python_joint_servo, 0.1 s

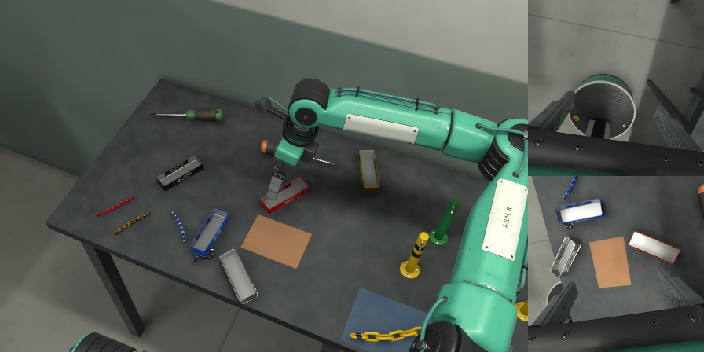R joints 29 97 -24 103 103 -82 11, 472 -572 188, 17 15 -97, 0 -99 -15, 110. L joints 80 10 -64 101 85 -115 88, 499 -33 213, 0 0 -100, 0 -100 0, 110. Torso joints 545. Camera 216 88 1115, 25 -55 -80, -91 -40 -1
right.servo_j([0.505, 1.691, -0.418, 1.806, 1.804, -1.434, 0.192])
right.gripper.move(0.110)
left.servo_j([1.401, 0.178, -1.120, 1.767, 1.476, -2.012, 1.529])
left.gripper.move(0.110)
torso.move(0.545)

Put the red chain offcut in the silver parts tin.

right.servo_j([0.538, 1.562, -0.436, 1.691, 1.744, -1.390, 0.113])
